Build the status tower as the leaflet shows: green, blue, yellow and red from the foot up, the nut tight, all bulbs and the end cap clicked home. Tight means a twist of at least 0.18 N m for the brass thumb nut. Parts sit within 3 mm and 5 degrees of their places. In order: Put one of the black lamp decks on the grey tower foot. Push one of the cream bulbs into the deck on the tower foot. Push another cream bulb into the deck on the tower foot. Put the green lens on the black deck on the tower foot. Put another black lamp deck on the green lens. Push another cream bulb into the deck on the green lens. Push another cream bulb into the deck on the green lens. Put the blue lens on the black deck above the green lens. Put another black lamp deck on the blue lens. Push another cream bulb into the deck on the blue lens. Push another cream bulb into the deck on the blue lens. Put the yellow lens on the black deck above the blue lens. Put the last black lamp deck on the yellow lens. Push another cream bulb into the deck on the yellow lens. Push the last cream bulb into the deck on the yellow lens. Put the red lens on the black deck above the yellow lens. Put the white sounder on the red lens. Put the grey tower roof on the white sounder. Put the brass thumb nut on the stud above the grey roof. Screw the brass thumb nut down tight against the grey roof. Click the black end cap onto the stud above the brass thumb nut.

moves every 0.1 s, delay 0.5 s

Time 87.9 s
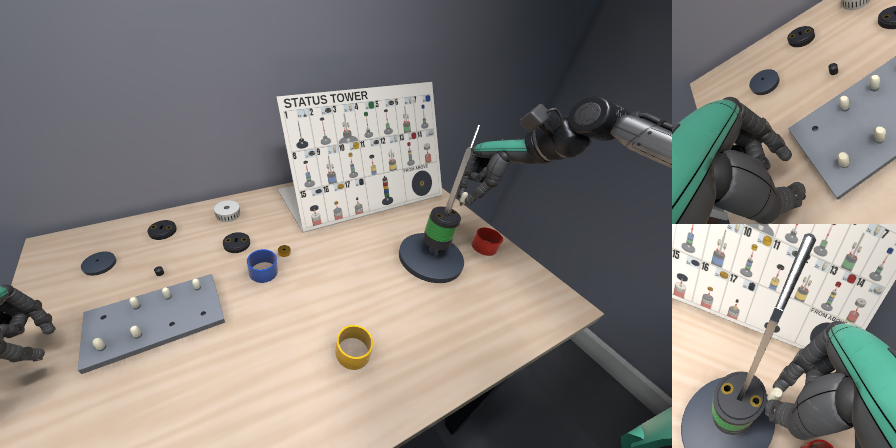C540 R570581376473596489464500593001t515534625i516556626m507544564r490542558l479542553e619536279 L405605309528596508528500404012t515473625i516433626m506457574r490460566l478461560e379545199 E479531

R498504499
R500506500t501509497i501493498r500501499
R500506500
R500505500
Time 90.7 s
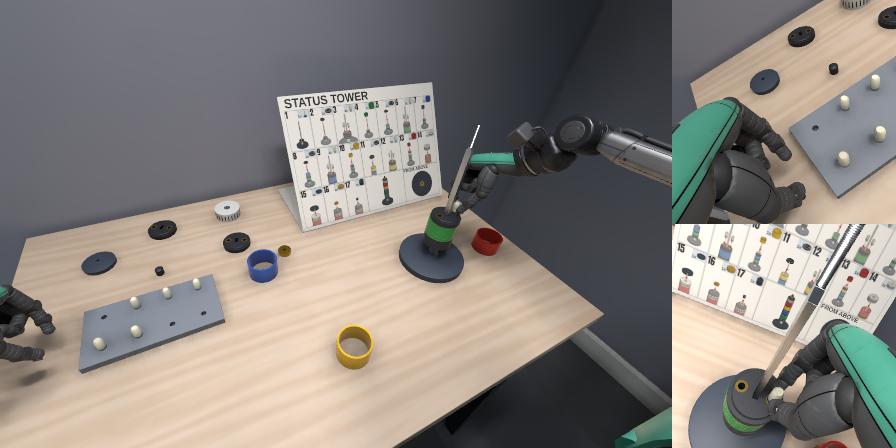C540 R567586375473596490464500593000t513536624i517556626m507545563r490543557l478542552e619537279 L405605309528596508528500404012t515473625i516433626m506457574r490460566l478461560e379545200 E479531

R500506499t502507498i501494498r500500499
R501505499t500499500i500501500r500500501
R501504500t500499500i500501500r500500501
R500501500t500498500i500501500
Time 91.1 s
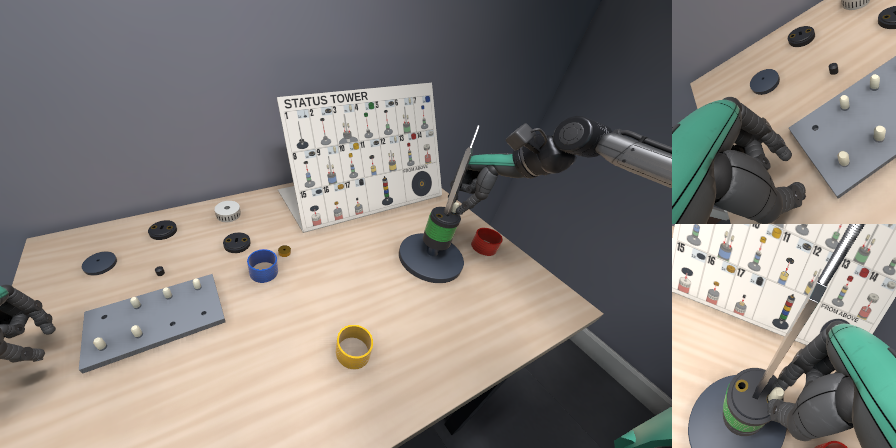C540 R567587375473596490464499593000t514536624i516556626m507545563r490543557l478542551e619537279 L405605309528596508528500404012t515473625i516433626m506457574r490460566l478461560e379545200 E479531

R500498500t500498500i500502500
R500497500t500495500i499507500m500500502r500499501l500499501
Rt501495500i499507499m500501504r500498504
Rt501498500i499504499m500499506r500500504l501498505
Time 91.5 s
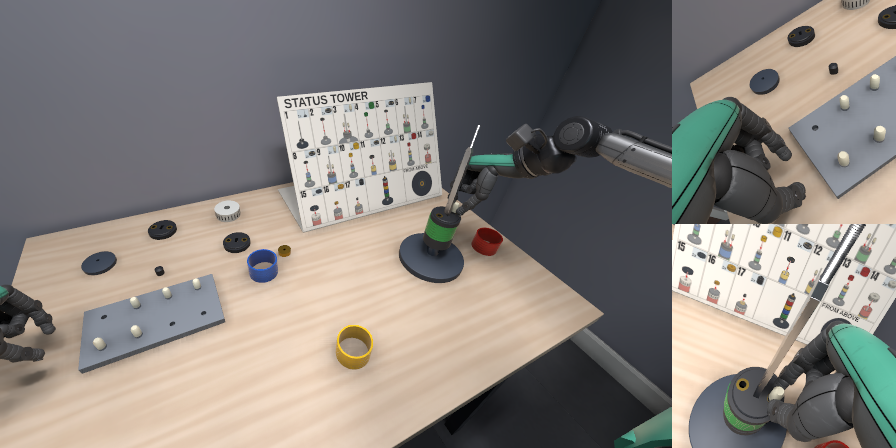C540 R567587375473596490464500593002t514534624i516557626m507545563r490543557l478542551e619537279 L405605309528596508528500404012t515473625i516433626m506457574r490460566l478461560e379545199 E479531

Rt501501500m500497506r499500504l501499504
Rm499498505r499500503
Rm499499504l500500504
R500497499r500500502 L503500501
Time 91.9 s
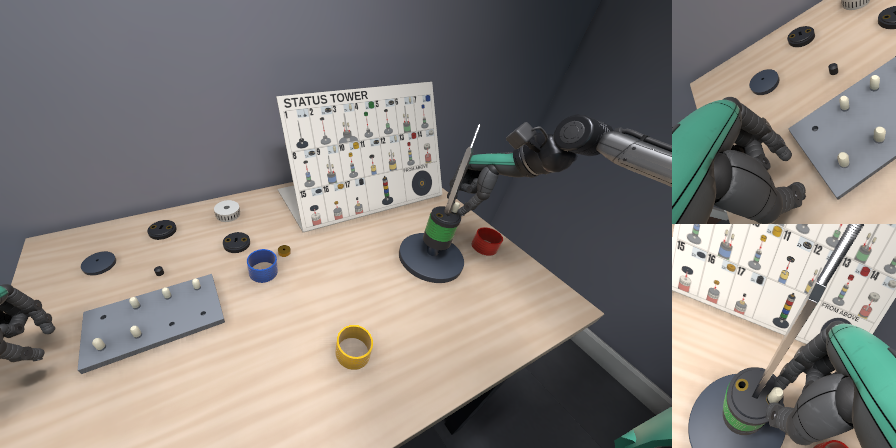C540 R567586375473596489464500593008t513531624i516561626m507545564r490543557l478541551e619537279 L405605309528596508528500404012t515473625i516433626m506457574r490460566l478461560e379545199 E479531

R501493500m500500502r500500502l500500503 L508500503
R506486502m500501502 L516500506
R514480506r500499501 L523500508
R526477510501500499500t501493500i500506500 L525500509
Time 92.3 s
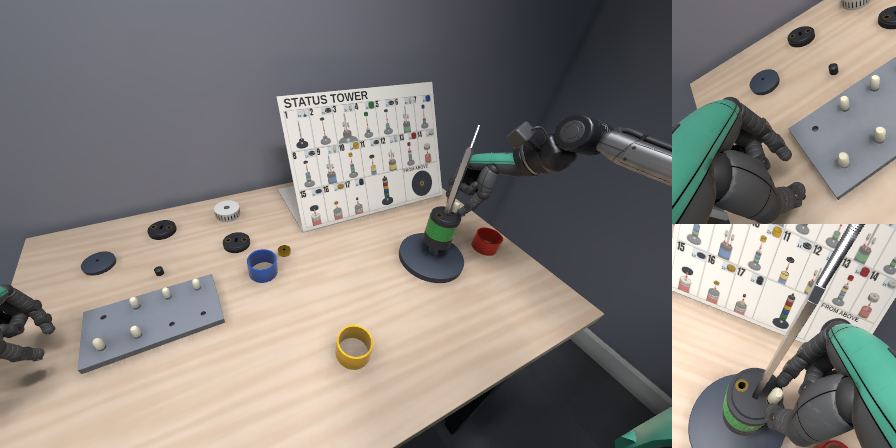C540 R567586375473596489464500593008t514530624i515564625m506543571r490542562l479540556e619537279 L405605309528596508528500404012t515473625i516433626m506457574r490460566l478461560e379545199 E479531

R538480515501500497500t501487500i500512500r500499501 L521499507
R548484518502500494500t500483500i499517500 L513499504
R552489520503500491500t500482500i500518500
R555491520504501489500t500484500i500515500
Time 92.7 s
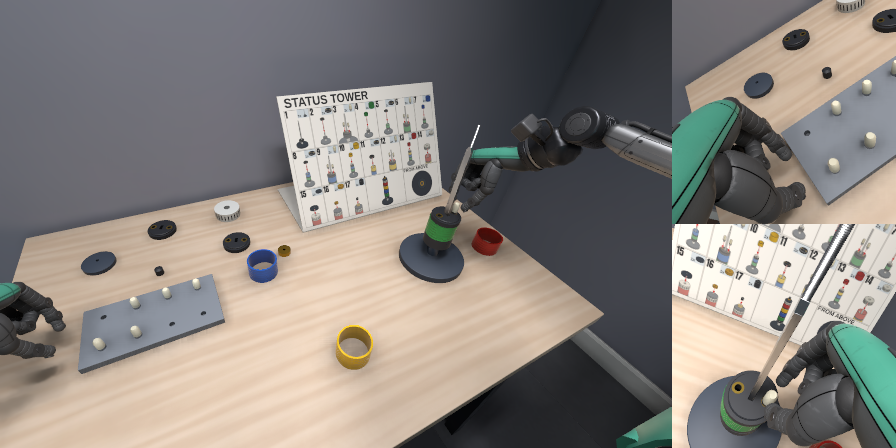C540 R569583375473596489464500593008t515530624i515564625m506543574r490542565l478539559e619536279 L409605310528596508528500404012t515473625i516433626m506457574r490460566l478461560e379546201 E479531

R554493521504501489500i500510500 L500500500
R553493520504501489500e488502518
R551493520504500490500e485499520
R544494517504500491500
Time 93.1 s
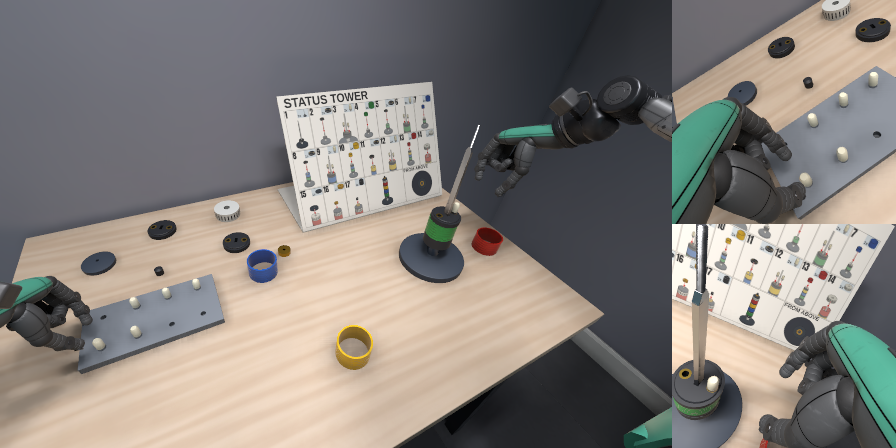C540 R585575381478597491464500593029t515517624i515578625m506544574r490541565l478539559e618536281 L416605313528596508528500404012t515473625i516433626m506457574r490460566l478461560e379550205 E479531

R532496512503501493500
R519497507502501495500
hold
R502499501
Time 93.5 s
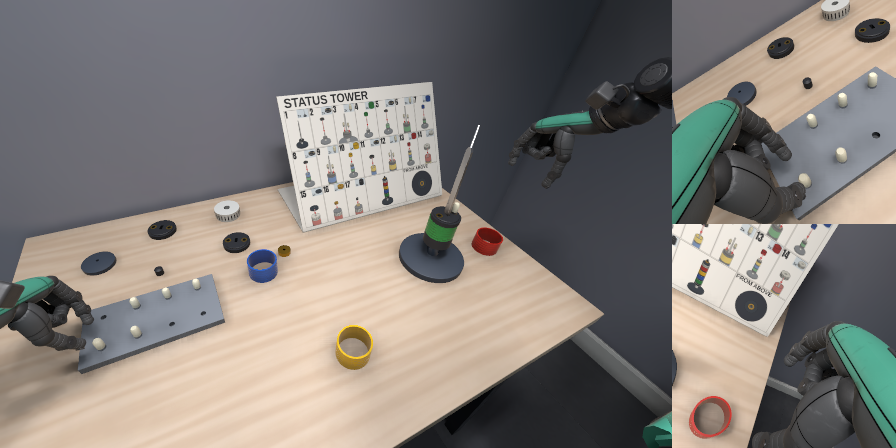C540 R607573389492600496465501594049t515504624i515590625m506544574r490541565l478539559e614538287 L416605313528596508528500404012t515473625i516433626m506457574r490460566l478461560e379550206 E479531

hold
hold
hold
hold
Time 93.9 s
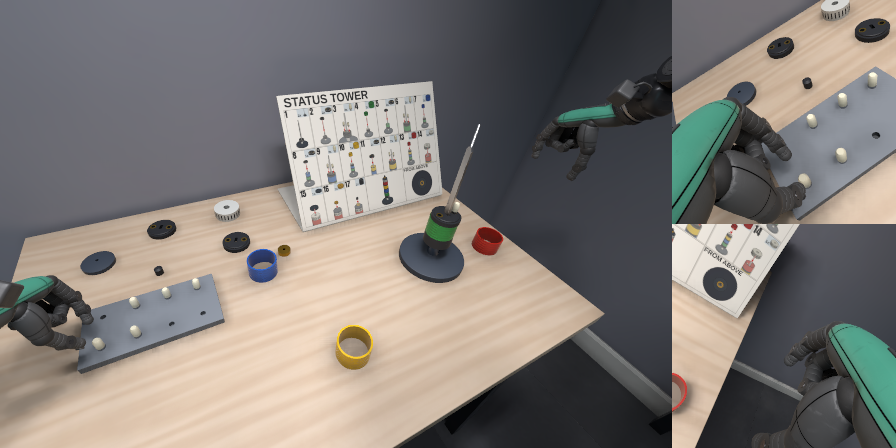C540 R619571393499600500465500594049t515503624i515590625m506544574r490541565l478539559e609537293 L416605313528596508528500404012t515473625i516433626m506457574r490460566l478461560e379550205 E479531

L500504499
L500509499500501500500
L502516499
L503519500t500496500i500505500
L504517500t500494500i500507500
L503512500t500494500i500507500e501502505
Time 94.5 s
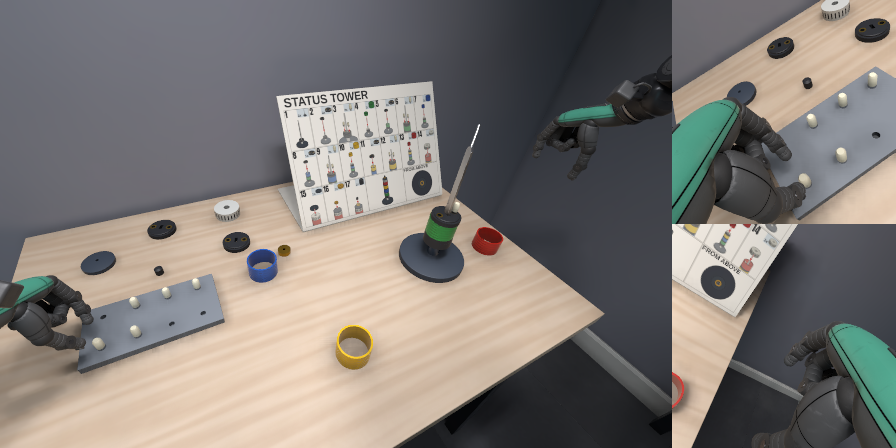C540 R619571394500600500465500594049t515503624i515590625m506544574r490541565l478539559e609537293 L416605313528596508528500404012t515473625i516433626m506457574r490460566l478461560e379550205 E479531

L502506500t500494500i501507500
Lt500495500i501507500
L500500500t500494499i501508499
Lt500496499i501506498l501500499
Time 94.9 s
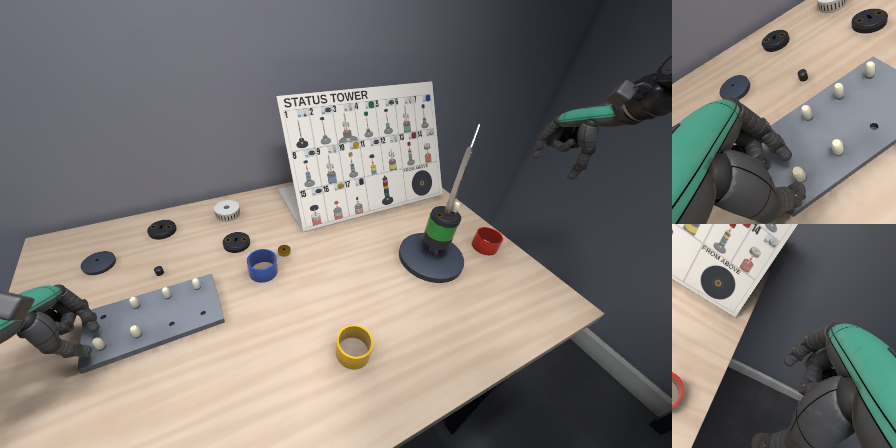C540 R619571394500600500465500594049t515503624i515590625m506544574r490541565l478539559e609537293 L417610313528596508527500404011t515472625i516434626m506457574r490460566l478461560e380552206 E479531

Lt500492497i501510496m500500497r500500497l501500497
Lt501492497
Li501509497m500500497r500500497
Lm500500497r500500497l501500497
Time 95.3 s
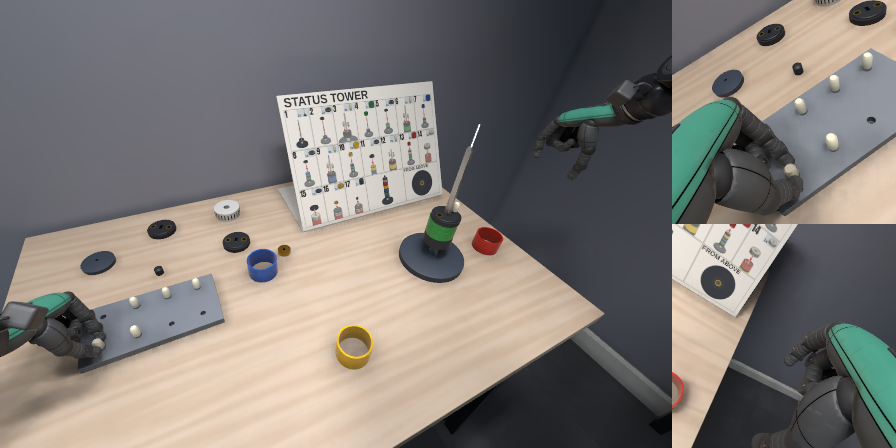C540 R619571394500600500465500594049t515503624i515590625m506544574r490541565l478539559e609537293 L418614313528596508527500404001t515466625i516441627m506457574r490460566l478461560e380552207 E479531

hold
Lm500500497r500500497
Lm500500497r500500497l500499498
L500497499
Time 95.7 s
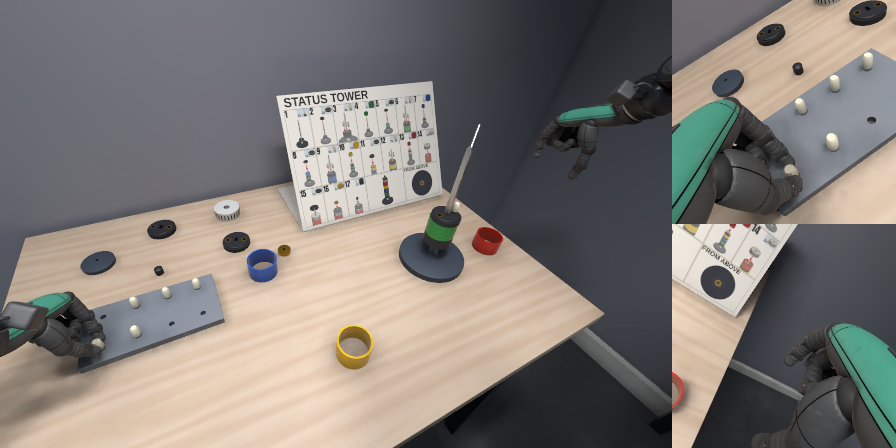C540 R619571394500600500465500594049t515503624i515590625m506544574r490541565l478539559e609537293 L418614313528596508527500404000t515465625i516443626m506456572r490460564l479461558e380552207 E479531

L500492499m500500497r500499498
L501484500
L504475502500499500500m500499498l500499499
L511471504500498500500
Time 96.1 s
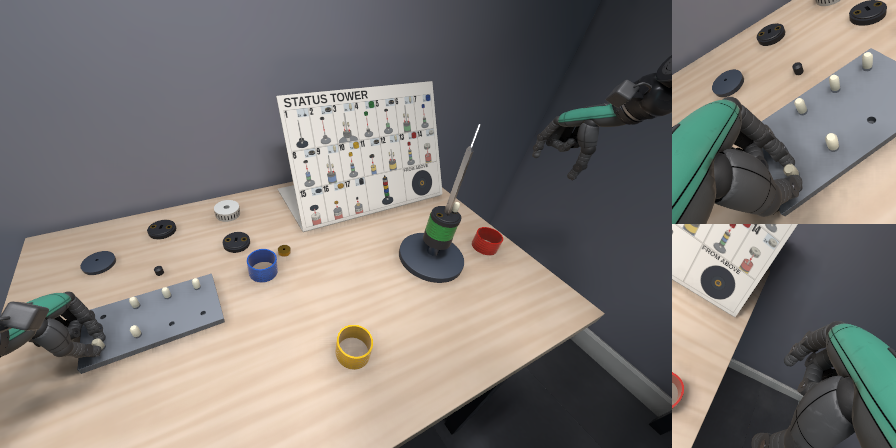C540 R619571394500600500465500594049t515503624i515590625m506544574r490541565l478539559e609537293 L418614313528596508527500404000t515465624i516443626m506456568r490460561l479461555e380552207 E479531

L521470508500497500500r499499499
L533473511500496500500
L541474514500495500500
L545476515500494500500
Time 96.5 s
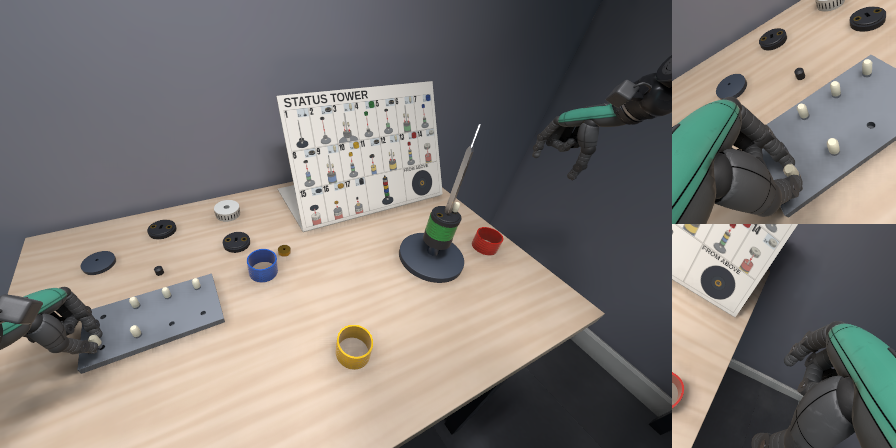C540 R619571394500600500465500594049t515503624i515590625m506544574r490541565l478539559e609537293 L418610313528596508527500404001t515465624i516443626m506456565r491459559l479460553e380551206 E479531

L546476516500493500500e512508544
L546476516500493500500
L546476516500494500500
L545477515500494500500
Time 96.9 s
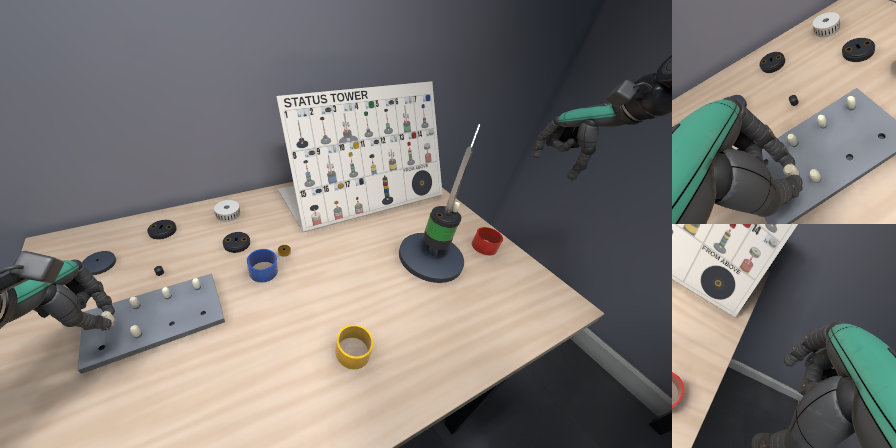C540 R619571394500600500465500594049t515503624i515590625m506544574r490541566l478539559e609537293 L427598316527596510532500405001t515465624i516443626m506455565r490459558l479459552e380551211 E479531

L543478514500494500500
L537481512500495500500e523496539
L527486509500496500500
L515491505
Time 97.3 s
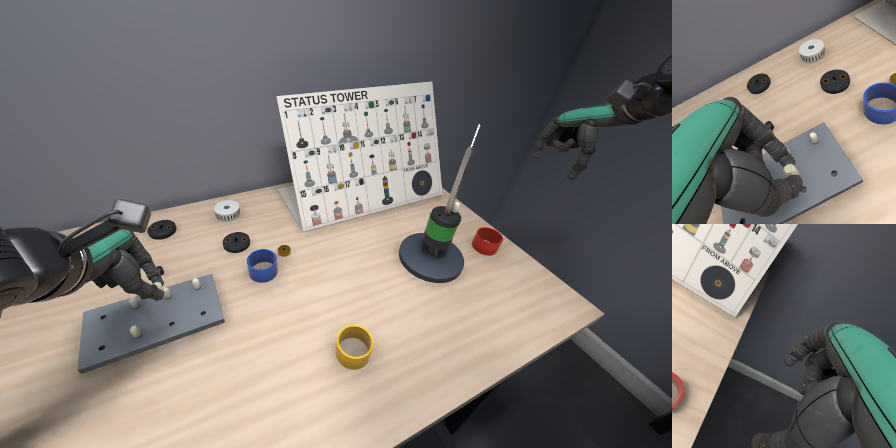C540 R619571394500600500465500594049t515503624i515590625m506544574r490541565l478539559e609537293 L445589322527596512541500409001t515465624i516443626m506455565r490459558l479459552e384555228 E479531

hold
L501499500
hold
hold
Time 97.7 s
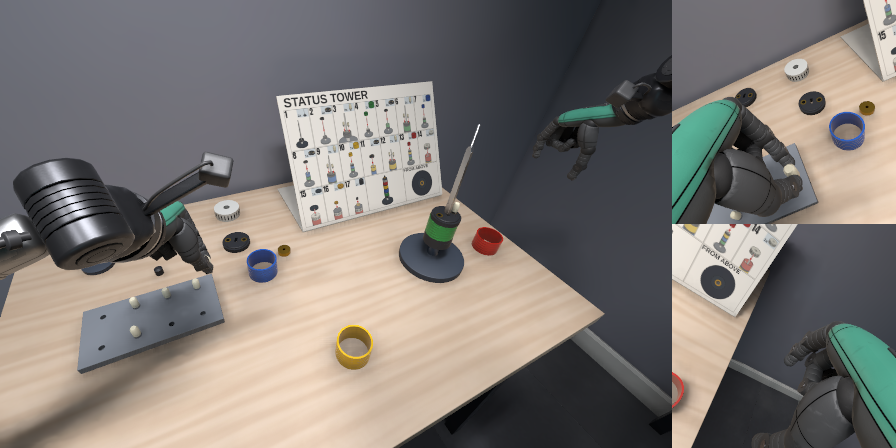C540 R619571394500600500465500594049t515503624i515590625m506544574r490541566l478539559e609537293 L461581328526596514547500412001t515465624i516443626m506455565r490459558l479459552e394556246 E479531

B500499499
B503492491
B508479476
B512464458
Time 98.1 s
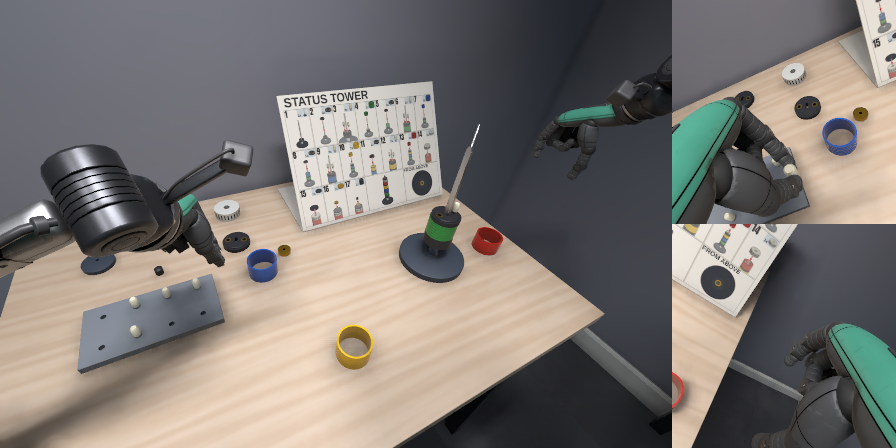C540 R619571394500600500465500594049t515503624i515590625m506544574r490541565l478539559e609537293 L464579329526596514549500413001t515465624i516443626m506455565r490459558l479459552e397555250 E479531

B515452445
B517444436
B518442434
B517445437
B515454446
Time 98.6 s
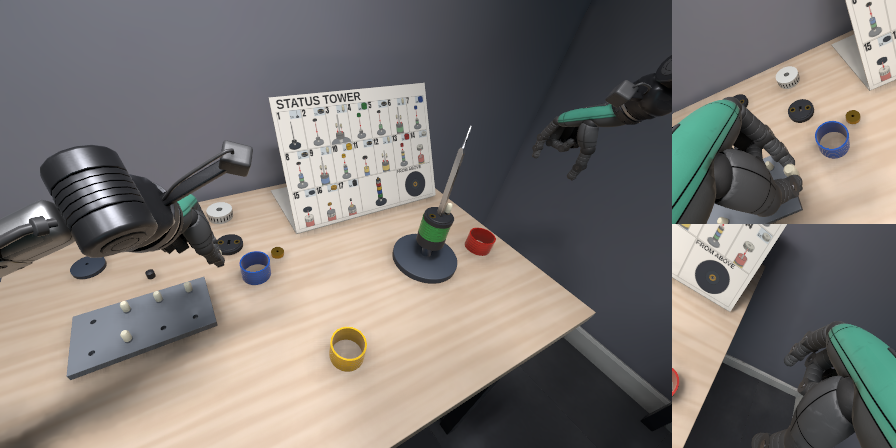C540 R619570394501600500465500594049t515503624i515590625m506544574r490541566l478539559e610537294 L464579329526595515549500413001t515465624i516443626m506455565r490459558l479459552e398555251 E479531

B511466460
B506482478
hold
hold
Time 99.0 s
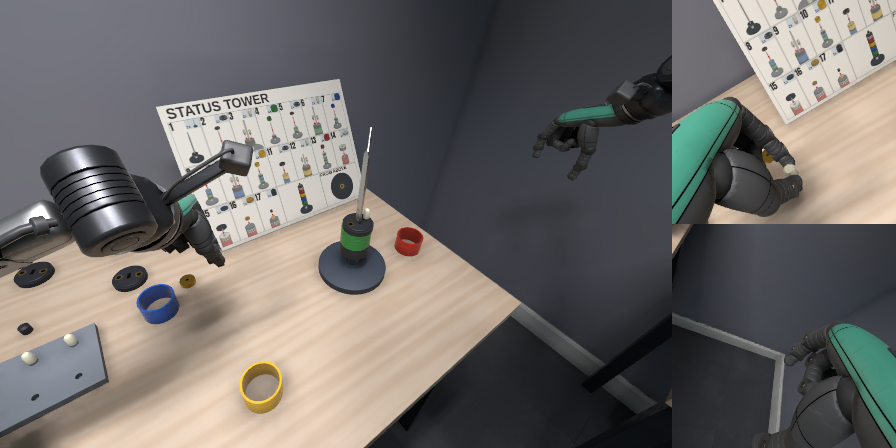C540 R619572393500600500465500594049t515503624i515590625m506544574r490541566l478539559e608537292 L464579328526596514548500412001t515465624i516443626m506455565r490459558l479459552e396555249 E479531

hold
hold
hold
hold
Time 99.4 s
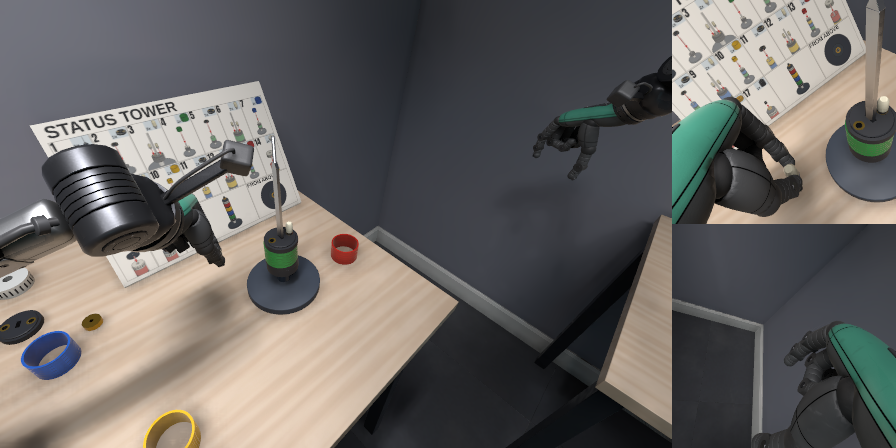C541 R619572393499600499465500594049t515503624i515590625m506544574r490541566l478539559e607537292 L463579328525596514548500413001t515465624i516443626m506455565r490459558l479459552e395555249 E479531

hold
hold
hold
hold
